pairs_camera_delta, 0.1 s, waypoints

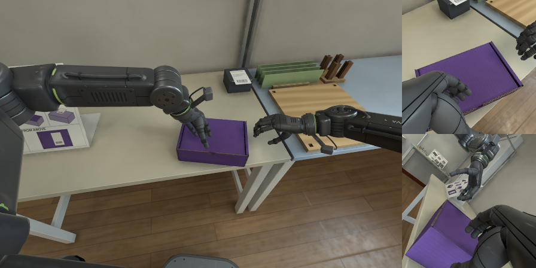R 204 13 567, -49 47 74, -85 -46 -27, 48, tips 13 9 104, 18 70 106, 3 69 105, -10 70 102, -23 72 91. L 17 14 511, 39 86 31, -10 38 -92, 64, tips 13 -1 105, 18 -77 105, 3 -78 106, -11 -78 102, -23 -79 90. Base. Head 5 50. Camera 1378, 0 -63 -77

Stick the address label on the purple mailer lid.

R: position x=+0 y=+1 z=-2 rotation rx=+0.3 ry=+0.0 rz=-0.1 grip=-1 thumb thumb_x=+0 thumb_y=+1 thumb_z=+1 index index_x=+0 index_y=-1 index_z=-1 middle middle_x=+0 middle_y=+0 middle_z=+0 ring ring_x=+0 ring_y=+0 ring_z=+0 | L: position x=+1 y=+1 z=-2 rotation rx=+0.3 ry=+0.0 rz=+0.1 grip=-1 thumb thumb_x=+0 thumb_y=+0 thumb_z=+0 index index_x=+0 index_y=+0 index_z=+0 middle middle_x=+0 middle_y=+0 middle_z=+0 ring ring_x=+0 ring_y=+0 ring_z=+0 little little_x=+0 little_y=+0 little_z=+0 | base forward=+32 left=+6 turn_left=-0.1
